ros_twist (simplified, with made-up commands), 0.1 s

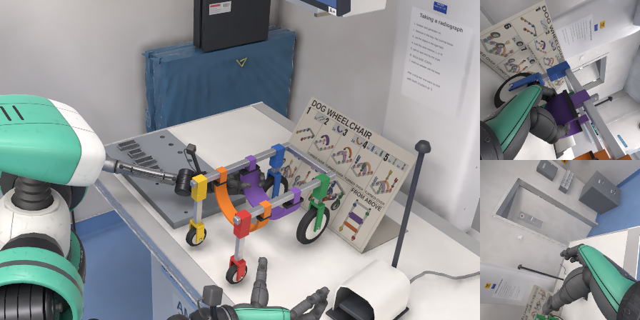R 510 -248 344, 59 80 11, 80 -56 -21, 96, tips 15 -12 123, 21 106 124, 4 106 125, -13 107 122, -28 104 102. L 571 318 161, 41 -87 27, -91 -42 2, 29, tips 17 -25 123, 24 -72 124, 6 -65 123, -10 -43 55, -22 -41 51. Base. Camera 238 -1001 1066, 18 83 -52, 98 -18 5

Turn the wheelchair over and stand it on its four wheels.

right_twist: {linear: {x: 0.000, y: 0.000, z: 0.000}, angular: {x: 0.00, y: 0.00, z: 0.00}}
right_gripper: {position: 0.096}
right_thumb: {thumb_x: 0.000, thumb_y: 0.000, thumb_z: 0.000}
right_index: {index_x: 0.000, index_y: 0.000, index_z: 0.000}
right_middle: {middle_x: 0.000, middle_y: 0.000, middle_z: 0.000}
right_ring: {ring_x: 0.000, ring_y: 0.000, ring_z: 0.000}
right_little: {little_x: 0.000, little_y: 0.000, little_z: 0.000}
left_twist: {linear: {x: 0.000, y: 0.000, z: 0.000}, angular: {x: 0.00, y: 0.00, z: 0.00}}
left_gripper: {position: 0.014}
left_thumb: {thumb_x: 0.000, thumb_y: 0.000, thumb_z: 0.000}
left_index: {index_x: 0.000, index_y: 0.000, index_z: 0.000}
left_middle: {middle_x: 0.000, middle_y: 0.012, middle_z: -0.006}
left_ring: {ring_x: 0.000, ring_y: 0.000, ring_z: 0.000}
left_little: {little_x: 0.000, little_y: 0.000, little_z: 0.000}
cmd_vel: {linear: {x: 0.000, y: 0.000}, angular: {z: 0.00}}
